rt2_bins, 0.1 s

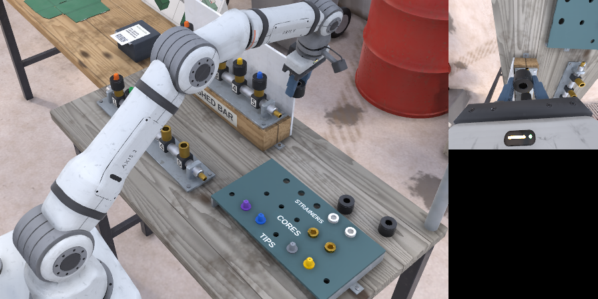R 734 113 211, -4 21 -98, -98 -20 0, 37. Base. Camera -29 -668 1048, 41 59 -70, 82 -58 -1

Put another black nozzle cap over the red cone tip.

0 109 133 129 129 129 151 192 128 128 128
